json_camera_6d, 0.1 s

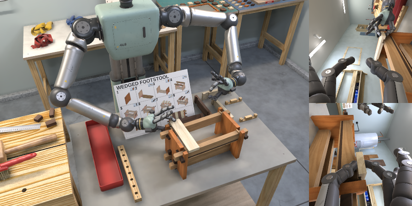R 90 95 1370, 98 -6 -21, -17 -78 -60, 9, tips 0 -14 144, 23 77 145, 0 13 146, -23 84 143. L 280 -49 1394, -76 34 -55, -4 82 57, 23, tips 0 21 145, 23 -102 129, 0 -20 147, -23 -103 129. Base. Camera 1995, -3 -76 -65
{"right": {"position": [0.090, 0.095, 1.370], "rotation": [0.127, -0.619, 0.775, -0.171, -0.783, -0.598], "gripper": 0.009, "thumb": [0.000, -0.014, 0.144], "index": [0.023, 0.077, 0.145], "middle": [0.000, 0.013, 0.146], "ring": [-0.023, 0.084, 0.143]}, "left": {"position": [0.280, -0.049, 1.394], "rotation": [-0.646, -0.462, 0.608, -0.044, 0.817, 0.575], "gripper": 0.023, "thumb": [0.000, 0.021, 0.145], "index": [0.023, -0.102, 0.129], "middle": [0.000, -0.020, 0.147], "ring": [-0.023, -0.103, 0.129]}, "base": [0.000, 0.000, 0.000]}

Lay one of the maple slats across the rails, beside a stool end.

{"right": {"position": [0.087, 0.098, 1.369], "rotation": [0.144, -0.618, 0.773, -0.169, -0.785, -0.596], "gripper": 0.000, "thumb": [0.000, 0.014, 0.129], "index": [0.023, 0.078, 0.145], "middle": [0.000, -0.030, 0.115], "ring": [-0.023, 0.089, 0.140]}, "left": {"position": [0.280, -0.050, 1.394], "rotation": [-0.646, -0.461, 0.608, -0.043, 0.817, 0.575], "gripper": 0.023, "thumb": [0.000, 0.021, 0.145], "index": [0.023, -0.103, 0.129], "middle": [0.000, -0.020, 0.147], "ring": [-0.023, -0.103, 0.130]}, "base": [0.000, 0.000, 0.000]}
